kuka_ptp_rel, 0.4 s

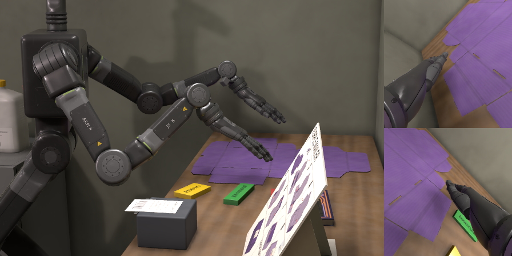R joints 27 20 -10 109 11 -95 24, 512 -260 909, 0 0 -100, 98 -18 0, 28, tips 60 100 76, 26 138 103, 5 149 106, -17 139 103, -39 120 89. L joints 52 11 -12 64 29 -77 -18, 655 204 909, 0 0 -100, -91 41 0, 27, tips 55 -104 74, 26 -140 101, 4 -154 102, -18 -145 97, -39 -120 88. Torso joints 318. Base. Camera 263 -1927 1398, 8 97 -22, 100 -8 -2

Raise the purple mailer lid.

R: PTP_REL {A1 -2.10, A2 -0.53, A3 -0.93, A4 -2.58, A5 -0.83, A6 3.15, A7 0.09}
R: GRIP(28.5)
R: SET_thumb({thumb_x -2.2, thumb_y 1.5, thumb_z 0.5})
R: SET_index({index_x 0.6, index_y 2.4, index_z -3.0})
R: SET_middle({middle_x -0.2, middle_y 1.6, middle_z -1.4})
R: SET_ring({ring_x -0.3, ring_y 2.8, ring_z -3.1})
R: SET_little({little_x 0.5, little_y -1.2, little_z 0.1})
L: PTP_REL {A1 -0.96, A2 1.80, A3 -3.59, A4 -2.87, A5 2.90, A6 3.90, A7 0.35}
L: GRIP(27.6)
L: SET_thumb({thumb_x 1.2, thumb_y 0.3, thumb_z 0.0})
